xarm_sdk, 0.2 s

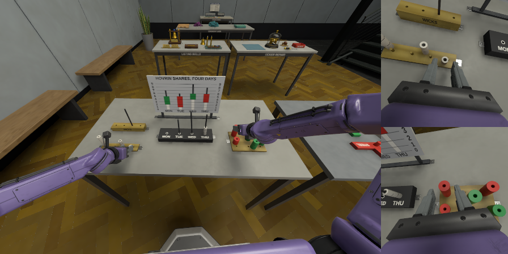R 584 -311 107, 74 3 -67, 3 -100 0, 48. L 538 298 49, 72 -7 -69, -10 -100 0, 35. Base. Head -4 46. Camera 130 -6 608, 69 -5 -72, -8 -100 0
right.set_servo_cartesian([584.0, -310.6, 106.8, 180.0, -47.8, 2.0])
right.set_gripper_position(433)
left.set_servo_cartesian([537.5, 298.4, 48.9, 179.7, -46.7, -5.4])
left.set_gripper_position(317)
base.move(0.0, 0.0, 0.0)
head.move(-4.4, 46.1)

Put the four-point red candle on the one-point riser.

right.set_servo_cartesian([584.3, -310.7, 106.6, 180.0, -47.7, 2.0])
left.set_servo_cartesian([558.4, 295.9, 33.0, 179.6, -46.2, -5.4])
